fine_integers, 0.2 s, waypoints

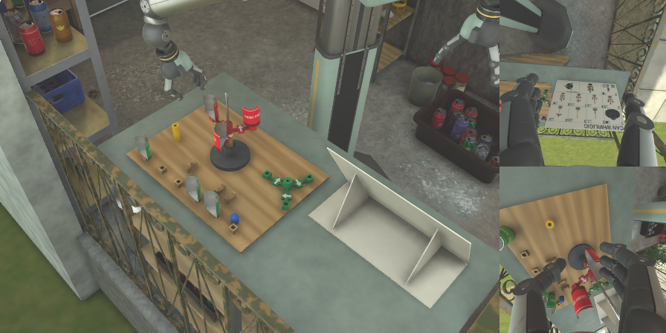R 42 -663 239, -5 30 -95, -22 93 31, 52, tips 0 -35 145, 23 34 147, 0 34 147, -23 34 147. L 481 -48 448, 0 0 -100, 93 37 0, 126, tips 0 76 145, 23 -74 147, 0 -74 147, -23 -74 147. Camera 1229 -950 1232, -62 25 -75, 38 92 0
4158,-66306,23874,3536,-30674,-4853,5185,0,-3544,14483,2303,3411,14659,0,3410,14685,-2303,3384,14676,48081,-4795,44807,-17557,-26027,-21,12610,0,7575,14485,2303,-7408,14653,0,-7408,14653,-2303,-7408,14653

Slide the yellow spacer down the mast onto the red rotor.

2391,-69357,20562,2228,-31198,-3077,5473,0,-3740,14484,2303,3549,14661,0,3548,14686,-2303,3524,14678,48126,-4794,44811,-17538,-26038,-21,12610,0,7575,14485,2303,-7408,14653,0,-7408,14653,-2303,-7408,14653
